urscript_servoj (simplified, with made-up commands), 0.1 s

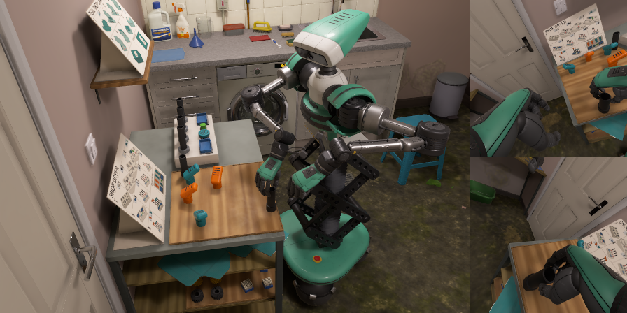R joints 82 -7 -93 91 41 -76 71, 374 245 105, 0 1 -100, 84 54 1, 25, tips 15 25 125, 21 67 126, 4 65 125, -12 60 122, -28 62 109. L joints 94 124 -81 130 101 -56 10, 336 422 231, 1 -20 -98, -100 -3 0, 29, tips 15 -16 125, 15 -77 126, 7 -44 74, -10 -41 66, -21 -39 59. Torso joints 260. Base. Camera 766 1347 1118, -18 -79 -58, -96 27 -6
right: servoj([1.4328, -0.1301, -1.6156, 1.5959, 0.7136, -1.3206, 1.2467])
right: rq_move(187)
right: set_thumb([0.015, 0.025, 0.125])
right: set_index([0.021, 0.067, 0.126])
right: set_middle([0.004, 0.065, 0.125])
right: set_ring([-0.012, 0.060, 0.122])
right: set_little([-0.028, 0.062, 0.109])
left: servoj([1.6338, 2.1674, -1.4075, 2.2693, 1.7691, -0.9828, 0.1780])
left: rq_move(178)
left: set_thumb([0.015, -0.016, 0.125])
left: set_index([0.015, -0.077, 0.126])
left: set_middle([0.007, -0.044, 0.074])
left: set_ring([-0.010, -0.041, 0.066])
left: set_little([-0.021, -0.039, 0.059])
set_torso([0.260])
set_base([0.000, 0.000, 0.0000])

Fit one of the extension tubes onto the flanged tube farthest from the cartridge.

right: servoj([1.4597, -0.1079, -1.5733, 1.6222, 0.7574, -1.3467, 1.2102])
right: rq_move(226)
right: set_thumb([0.016, 0.032, 0.123])
right: set_index([0.021, 0.062, 0.124])
right: set_middle([0.004, 0.064, 0.125])
left: servoj([1.6337, 2.1673, -1.4069, 2.2702, 1.7686, -0.9831, 0.1793])
left: rq_move(177)
left: set_little([-0.022, -0.039, 0.059])
set_base([0.000, 0.000, -0.0006])
